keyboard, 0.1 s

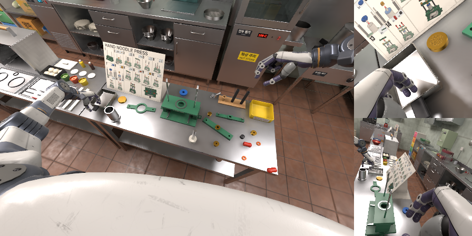R 327 358 401, -43 90 -8, -66 -26 70, 26, tips 15 26 124, 24 67 125, 7 67 125, -10 40 66, -21 39 60. L -521 683 517, -4 99 -15, -29 -15 -94, 58, tips 15 -10 124, 24 -83 125, 7 -84 125, -10 -40 66, -21 -39 60. Base. Head 9 58. Camera 1502, 0 85 53, 100 0 0

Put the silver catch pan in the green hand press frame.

L> f3
